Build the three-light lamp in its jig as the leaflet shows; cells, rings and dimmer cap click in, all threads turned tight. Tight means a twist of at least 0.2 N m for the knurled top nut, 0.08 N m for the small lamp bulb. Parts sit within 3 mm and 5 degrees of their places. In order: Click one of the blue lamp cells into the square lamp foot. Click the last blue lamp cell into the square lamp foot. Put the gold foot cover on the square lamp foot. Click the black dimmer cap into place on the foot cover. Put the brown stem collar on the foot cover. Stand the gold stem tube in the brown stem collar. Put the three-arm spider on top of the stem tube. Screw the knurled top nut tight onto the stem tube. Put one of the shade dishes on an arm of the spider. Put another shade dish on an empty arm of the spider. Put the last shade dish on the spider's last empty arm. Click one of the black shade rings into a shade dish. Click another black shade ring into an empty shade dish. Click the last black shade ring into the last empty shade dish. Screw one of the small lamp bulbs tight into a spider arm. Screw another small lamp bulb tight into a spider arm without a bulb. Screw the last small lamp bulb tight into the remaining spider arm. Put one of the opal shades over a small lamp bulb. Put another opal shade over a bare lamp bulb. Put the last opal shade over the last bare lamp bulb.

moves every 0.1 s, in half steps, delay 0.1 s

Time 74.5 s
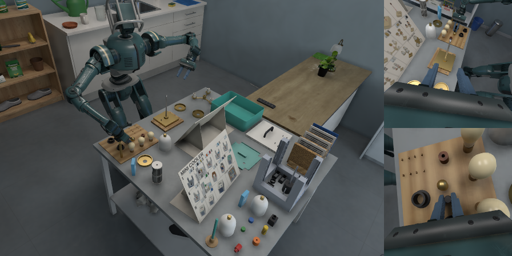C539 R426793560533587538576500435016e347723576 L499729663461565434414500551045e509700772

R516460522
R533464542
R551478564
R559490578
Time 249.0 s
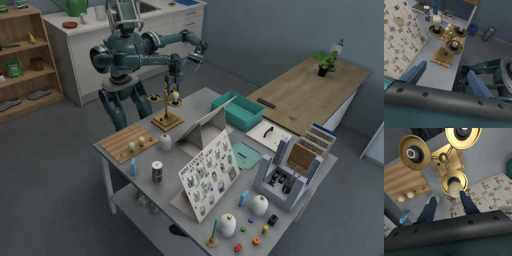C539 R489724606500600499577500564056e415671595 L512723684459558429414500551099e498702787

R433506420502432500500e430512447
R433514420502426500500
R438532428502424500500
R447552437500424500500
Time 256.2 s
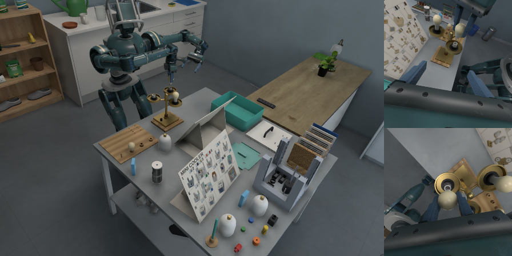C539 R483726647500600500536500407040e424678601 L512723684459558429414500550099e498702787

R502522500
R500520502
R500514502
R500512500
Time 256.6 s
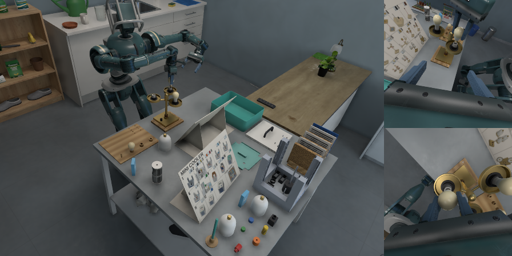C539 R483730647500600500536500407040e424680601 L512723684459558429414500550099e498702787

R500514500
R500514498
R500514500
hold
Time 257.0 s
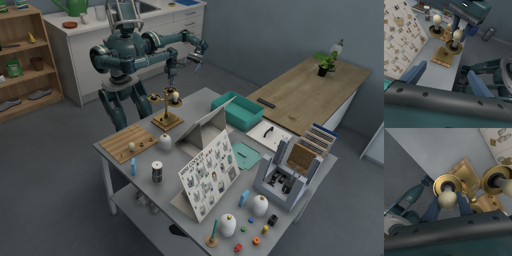C539 R483733647500600500536500407040e425682600 L511723684459558429414500550099e498702787

R502506498
hold
hold
R502502500500548500500e500488504
R500502500498596500500
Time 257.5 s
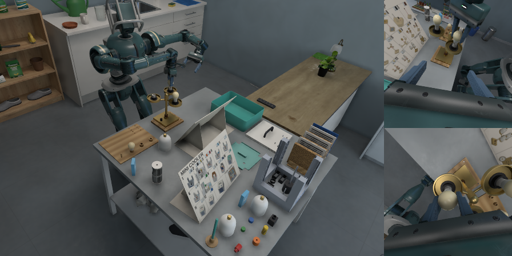C539 R482734647500600500536500407040e425682600 L511723684459558429414500550099e498702787

R500502500496612500500
R500502498496614502500e497480506
R500502498496614502500
R500502498496614502500e499476510
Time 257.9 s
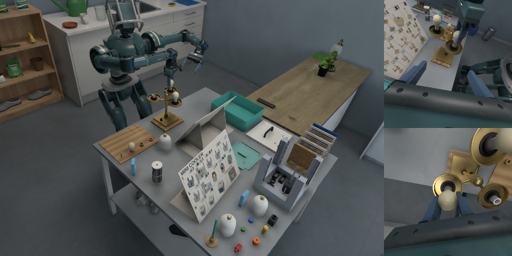C539 R483734647500600501469501405040e424679600 L511723684459558429414500550099e498702787

R498502498496614503500
R498502496496614503500e499476512
R497502496496612503500
R497504496495612505500e500474516
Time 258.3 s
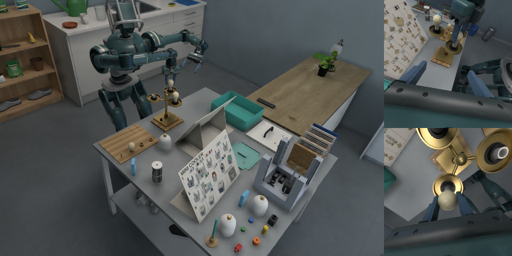C539 R483734648502600502404502473040e423674601 L512723684459558429414500550099e498702787

R496504498495612505500
R496504498495614505500e500474518
R494504497497614506500
R494504497499614506500e498476518
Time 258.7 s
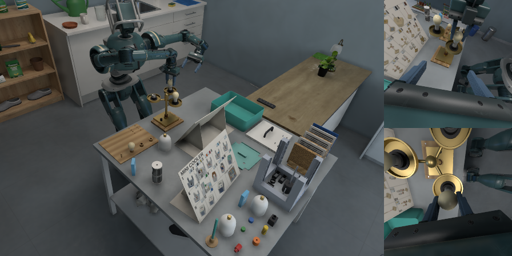C539 R483734647502600500411502546040e422668604 L512723684459558429414500550099e498702787

R494504497500612504500
R494504499500614504500e498474520
R496504500500614504500
R496504500500612504500e497474524
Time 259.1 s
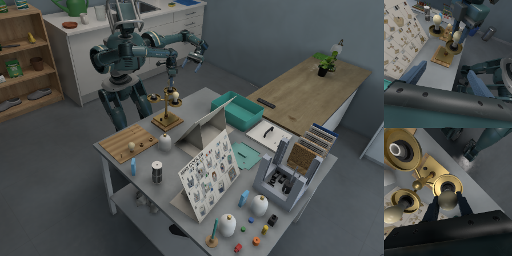C539 R483734647501600500490500599040e421662608 L512723684459558429414500550099e498702787

R496504500498612502500
R496504500498612502500e497472528
R496504500498614502500
R496504500498614502500e500486518
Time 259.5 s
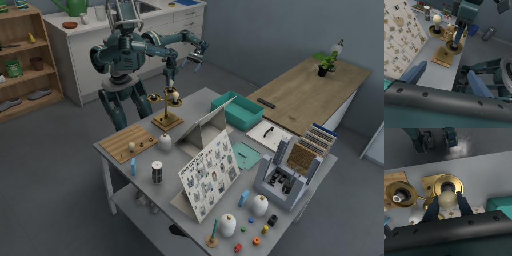C539 R483734647501600501568499573040e420656613 L512723684459558429414500550099e498702787

R498504500498612504500e503498506
R498504500496606503500e505502505
R498504500496566503500
R498504500498522504500
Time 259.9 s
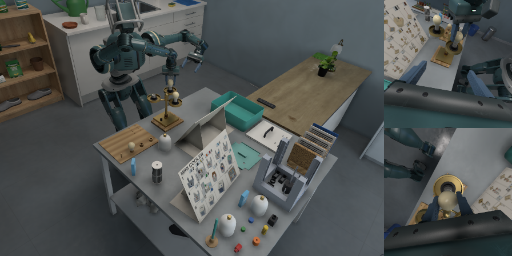C539 R483734647502600501600498497040e419654615 L511723684459558429414500550099e498702787

hold
hold
R500500500500500500500
hold
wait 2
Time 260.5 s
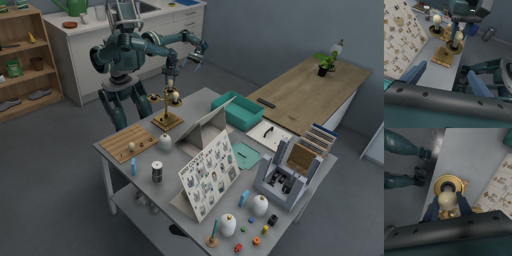C539 R483734647502600500599498486040e419654615 L512723684459558429414500550099e498702787

R500500500500500500510
R500500500500500500509
hold
hold
R500500500500480502500
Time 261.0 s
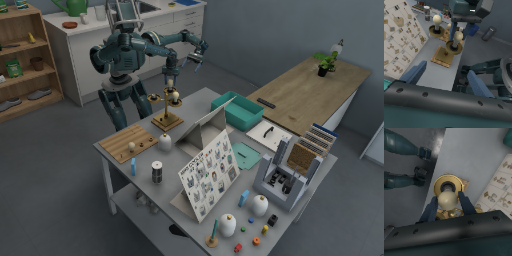C539 R483734647502600500599498486049e419654615 L512723684459558429414500550099e498702787

R500502502500436504500
R498504500502402502500e509528477
R498502500502390500500
R500500500502388500500e505528476
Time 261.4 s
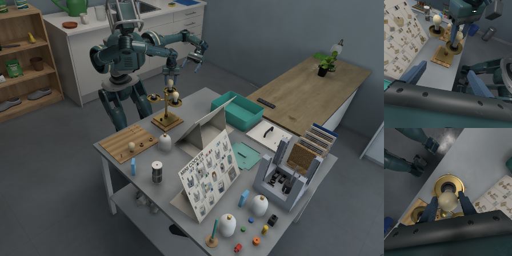C539 R483734647500600500596500529049e420658612 L512723684459558429414500550099e498702787

R500500500502386500500
R500500500502386500500e504528480
R500500500502388500500
R500498502502386500500e506526485
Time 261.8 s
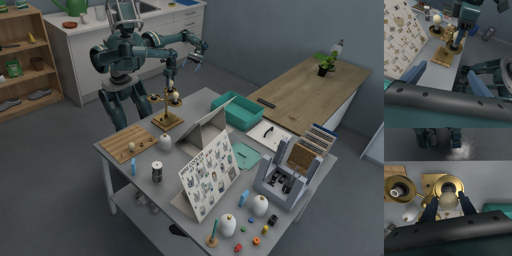C539 R483734647500600500540500592049e421664607 L512723684459558429414500550099e498702787

R500500500502386500500
R500500500502386500500e505524489
R500500500502386500500
R502500500502388500500e505520493
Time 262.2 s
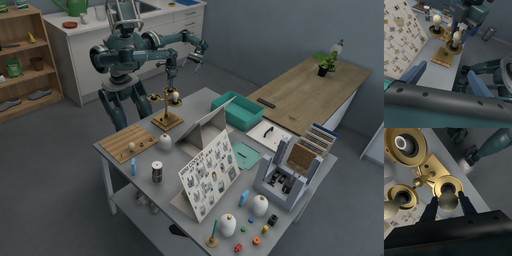C539 R482734647500600500465500594049e423670604 L512723684459558429414500550099e498702787

R500500500502388500500
R500500502502388500500
R500500500502386500500e503520494
R500500500502388500500
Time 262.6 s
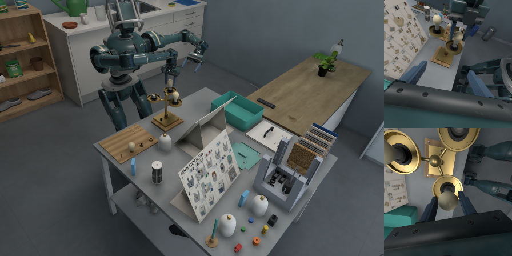C539 R483734647500600500406500534049e424676602 L512723684459558429414500550099e498702787

R500498500502386500500e504516497
R500500500502388500500
R500500500502388500500e502516496
R500500500502386500500
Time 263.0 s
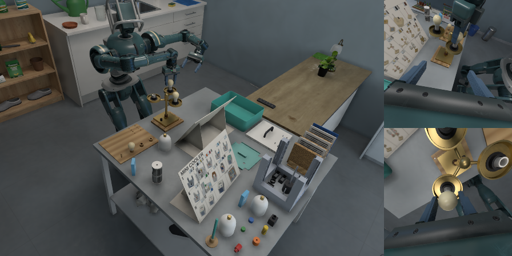C539 R483734647500600500419500442049e424680601 L512723684459558429414500550099e498702787

R500498500502386498500e502514496
R500500500502388498500
R500500500502388500500e502512498
R500500500502404500500
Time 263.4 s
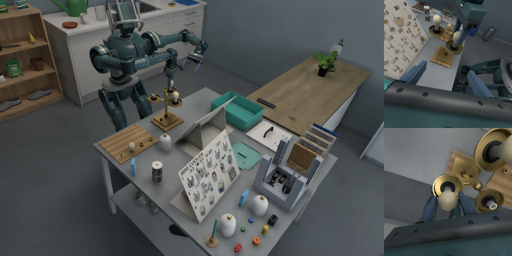C539 R482734647500600500492500400049e425683600 L511723684459558429414500550099e498702787

R500500500500448500500
R500500500500486500500
hold
hold
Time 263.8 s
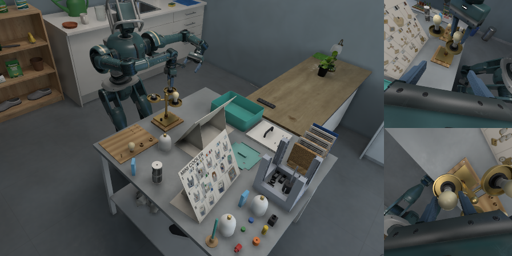C539 R482734647500600500536500407049e425685600 L511723684459558429414500550099e498702787

R500500500500502500489
hold
hold
hold
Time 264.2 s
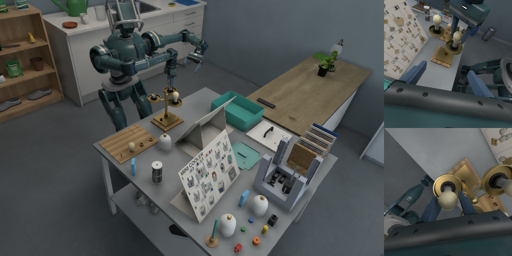C539 R483734647500600500536500407049e425685600 L512723684459558429414500550099e498702787

hold
hold
R500500500500518500500
R500500500500560500500e500492502
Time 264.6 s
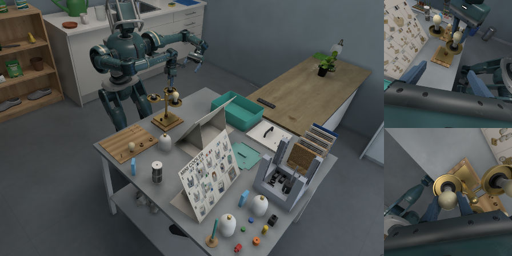C539 R483734647500600500534500406040e425685600 L512723684459558429414500550099e498702787

R500500500498596500500
R500502500498610500500e498482504
R500502500498612500500
R500502500498612502500
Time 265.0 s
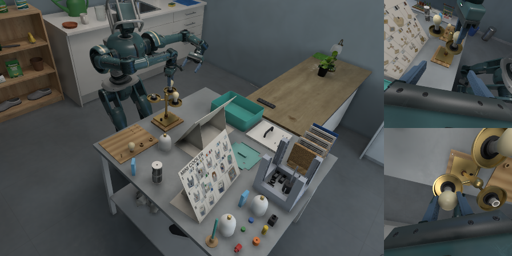C539 R483734647500600501464501407040e425682600 L511723684459558429414500550099e498702787

R500502498498610502500e499482506
R500502498496612500500
R500502498496610500500
R500502500498610502500e497478508
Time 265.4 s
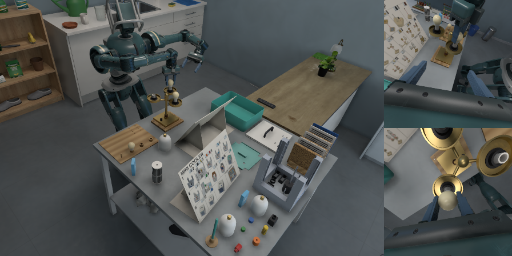C539 R483734647501600500406501466040e424679601 L511723684459558429414500550099e498702787

R498502500498610502500
R498502500496612502500
R500502500498612502500e499480510
R500502500498612502500
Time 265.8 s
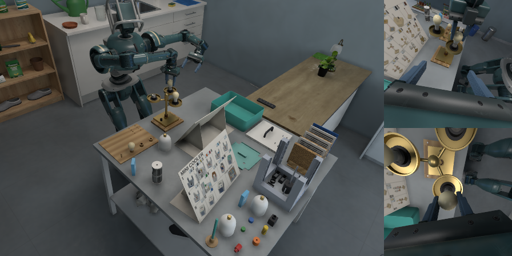C539 R483734647500600500412500548040e423675602 L512723684459558429414500550099e498702787

R500502500498612500500e497476512
R500502500498612500500
R498502500498610502500e497476512
R498502498498610502500
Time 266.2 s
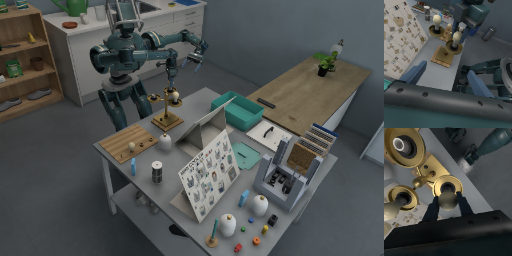C539 R483734647500600500479500598040e422669604 L511723684459558429414500550099e498702787

R500502498496610500500e496474516
R500502498496612500500
R498502498498612500500e495470522
R498502498498612500500
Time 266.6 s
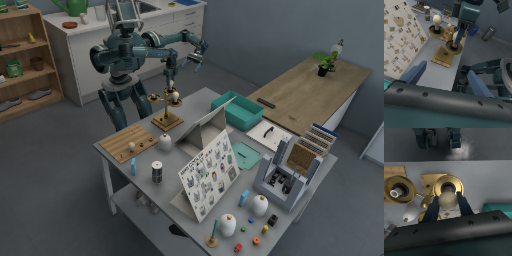C539 R483734647500600500559500581040e422664607 L511723684459558429414500550099e498702787

R498502498496594502500
R498502498498550502500
hold
hold
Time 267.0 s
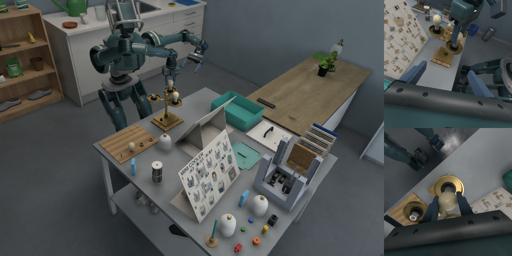C539 R483734647500600501592500538040e421659611 L512723684459558429414500550099e498702787

R500500500500500500500
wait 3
R500500500500500500509
hold
hold
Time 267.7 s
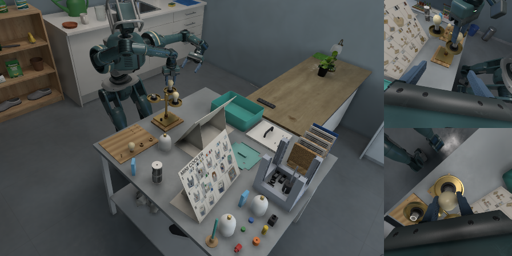C539 R483734647500600501593500538040e421659611 L512723684459558429414500550099e498702787

hold
R500500500500498500500
R500500500500470500500
R500500500500424500500
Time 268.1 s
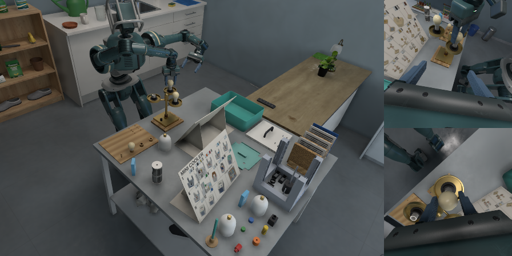C539 R483734647500600501592500538049e421660611 L512723684459558429414500550099e498702787

R500500498502396500500e504524482
R500500498502390500500
R500500500502390500500
R500500502502390500500e504524484
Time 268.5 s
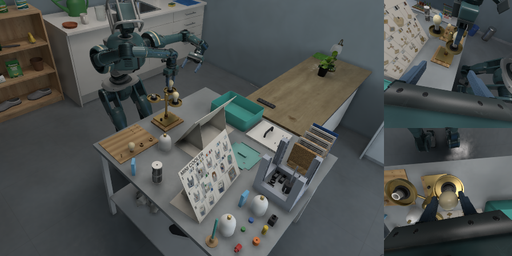C539 R483734647500600500546500589049e422665607 L512723684459558429414500550099e498702787

R500500500502390500500
R500500500502390500500e503522488
R500502500502388500500
R500500500502388500500e503522490
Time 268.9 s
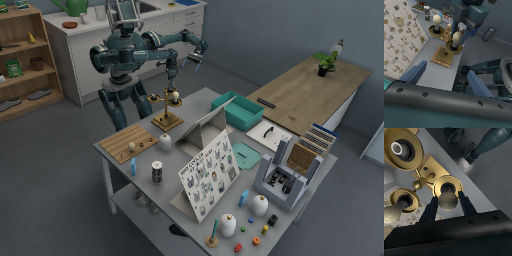C539 R483734647500600500464500593049e423670604 L512723684459558429414500550099e498702787

R500500500502390500500
R500500500502390500500e503520492
R500500500502390500500
R500500500502388500500e503518494
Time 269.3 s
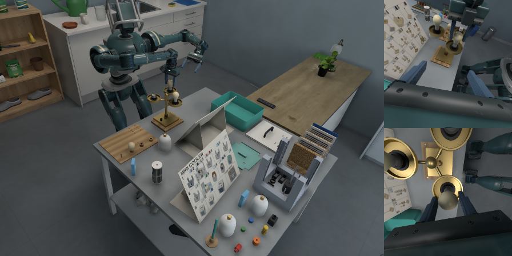C539 R483734647500600500406500535049e424675602 L512723684459558429414500550099e498702787

R500500502502388500500
R500500500502390500500e502516496
R500500500502388500500
R500500500502388500500e500514496
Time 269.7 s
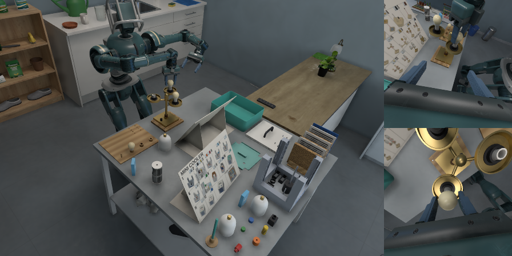C539 R483734647500600500408500462049e424680601 L512723684459558429414500550099e498702787

R500500500504388500500
R500500500502390500500e500514496
R500500500502388498500
R500500500502390500500e502512498
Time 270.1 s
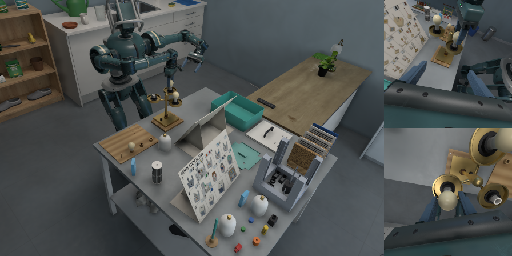C539 R482734647500600500479500402049e425683600 L512723684459558429414500550099e498702787

R500500500502418500500
R502500500502464500500
R500500500500492500500
hold
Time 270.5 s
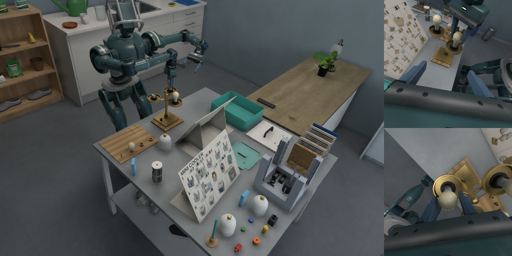C539 R483734647500600500536500407049e425685600 L512723684459558429414500550099e498702787

R500500500500500500488
hold
hold
hold
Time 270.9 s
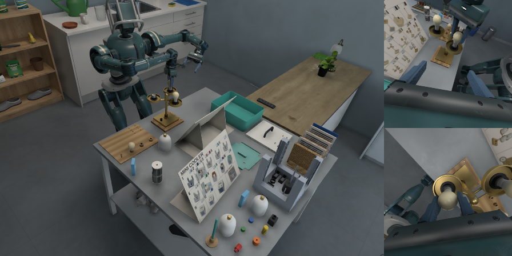C539 R482734647500600500536500407040e425685600 L512723684459558429414500550099e498702787

R500500500500502500500
R500500500500530500500
R500500500498576500500e498488502
R500502500498604500500
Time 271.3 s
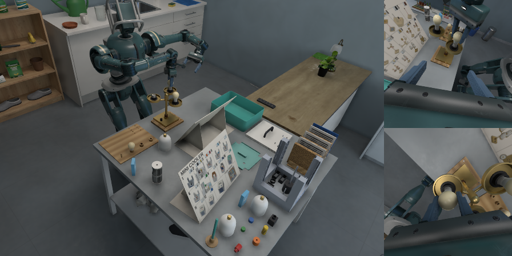C539 R483734647500600500533500406040e425685600 L512723684459558429414500550099e498702787

R500502500498610500500
R500502500496612500500e498482504
R500502498496610502500
R500502498498612502500e497478506
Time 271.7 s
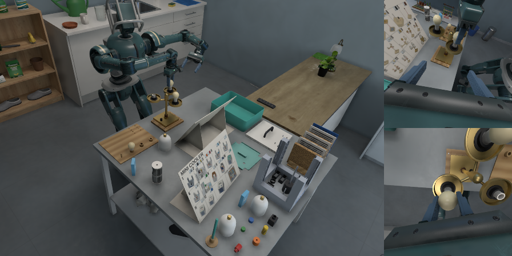C539 R483735647500600500449501414040e425682600 L512723684459558429414500550099e498702787

R500502500498612500500
R500502500496610500500
R500502498496612502500
R500502498498610502500e497478508
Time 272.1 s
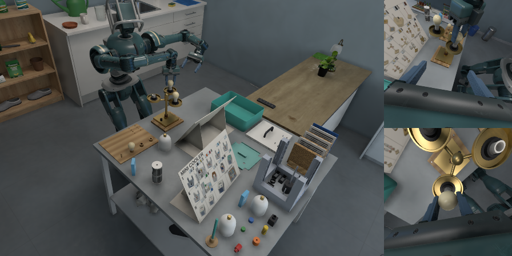C539 R483735647501600500402501483040e424678601 L511723684459558429414500550099e498702787

R500502500498610502500
R500502500498612502500
R500502500498612500500e497476510
R500502500498610500500
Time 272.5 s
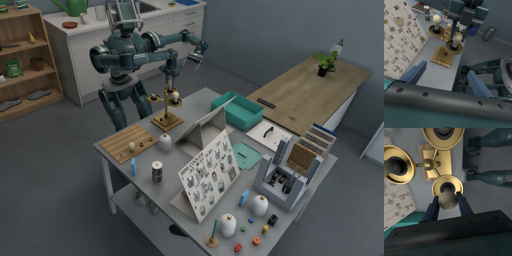C539 R483735647500600500422500563040e423674602 L511723684459558429414500550099e498702787

R500502498498610502500
R498502498498612502500e496474514
R498502498496610500500
R498502498496612502500
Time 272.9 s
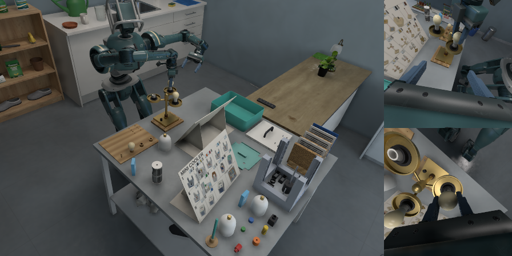C539 R483735647500600501495499600040e422669605 L512723684459558429414500550099e498702787

R498502498498612502500e498472520
R498502498496612500500
R498502498496610502500
R498502498498582502500
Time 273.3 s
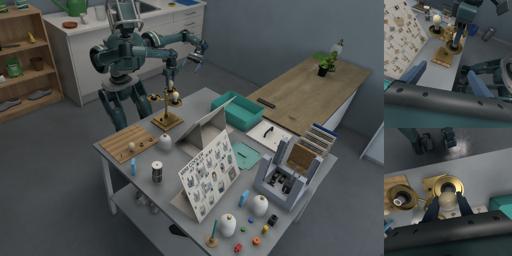C539 R483735647500600501572499569040e421663608 L512723684459558429414500550099e498702787

R498502498498536502500
hold
R498502498498500500500
Re499494506
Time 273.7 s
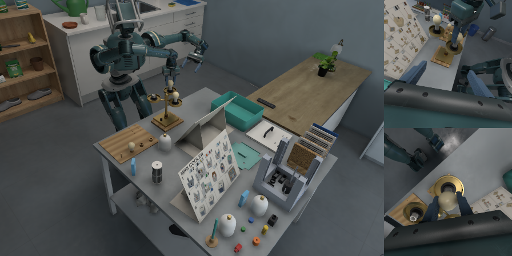C539 R483735647500600501592500538040e421661610 L512723684459558429414500550099e498702787

hold
hold
R500502498500498502509
hold
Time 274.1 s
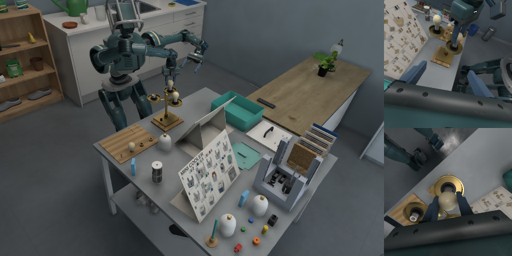C539 R483735647501600500593499538040e421660610 L512723684459558429414500550099e498702787

hold
hold
hold
R500500502500470500500
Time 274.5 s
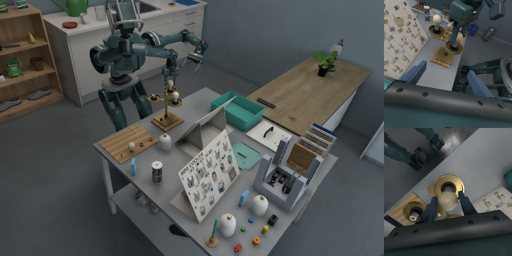C539 R483735647500600500592500538049e421660610 L512723684459558429414500550099e498702787

R500500500502424500500
R500500500502398500500e502522480
R500500500502390498500
R500498502502388500500e504524484
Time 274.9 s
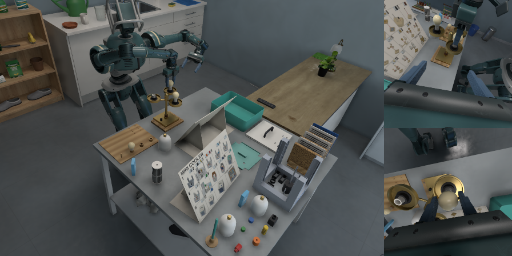C539 R483735647500600500564500577049e422664608 L512723684459558429414500550099e498702787

R500500500502388500500
R500500498502390500500e503524488
R500500500502388500500
R500500500502390500500e503522490
